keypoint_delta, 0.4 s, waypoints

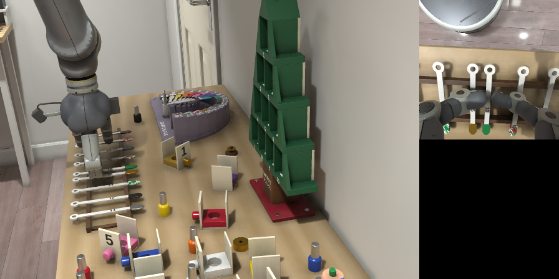R -265 496 976, 0 100 1, -20 -1 98, 5, tips 0 -15 157, 30 124 157, 0 13 160, -30 124 157. Camera 513, -2 41 91, 100 6 0

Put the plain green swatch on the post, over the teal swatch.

R500500499499501506501501496t500504501i500500501m500495500r500500501
